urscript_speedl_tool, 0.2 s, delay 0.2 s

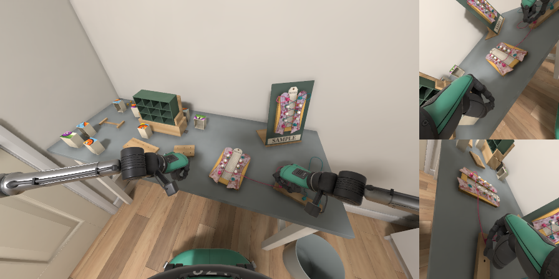R 279 516 247, 6 99 10, -58 -5 82, 0, tips 17 39 105, 19 51 106, 7 44 66, -10 42 58, -22 41 52. L -100 465 256, 0 100 0, -61 0 -79, 0, tips 14 -41 123, 19 -52 125, 6 -44 68, -10 -42 60, -22 -40 54. Base. Head 0 41. Camera 537, 0 72 69, 100 0 0

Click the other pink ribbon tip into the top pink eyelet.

speedl(in_tool([0.000, 0.000, 0.000, 0.00, 0.00, 0.00]), a=5) # right
rq_move(241) # right
set_thumb([0.000, 0.000, 0.000]) # right
set_index([0.000, 0.000, 0.000]) # right
set_middle([-0.001, 0.000, 0.012]) # right
set_ring([0.001, 0.000, 0.011]) # right
set_little([0.000, 0.000, 0.000]) # right
speedl(in_tool([0.000, 0.000, 0.000, 0.00, 0.00, 0.00]), a=5) # left
rq_move(255) # left
set_thumb([0.000, 0.000, 0.000]) # left
set_index([0.000, 0.000, 0.000]) # left
set_middle([0.000, 0.000, 0.000]) # left
set_ring([0.000, 0.000, 0.000]) # left
set_little([0.000, 0.000, 0.000]) # left
set_base([0.000, 0.000, 0.00])
set_head([0.00, 0.00])
